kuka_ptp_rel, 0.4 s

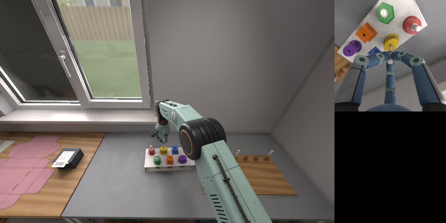R joints -23 56 52 -1 69 -2, 604 259 176, -5 1 -100, 91 41 -4, 7, tips 0 -12 146, 9 5 146, -11 6 146. Torso joints 310. Base. Camera 57 213 799, 81 3 -58, 4 -100 0

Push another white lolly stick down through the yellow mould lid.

PTP_REL {A1 0.09, A2 2.81, A3 0.71, A4 -0.01, A5 -3.52, A6 -0.04}
GRIP(0.0)
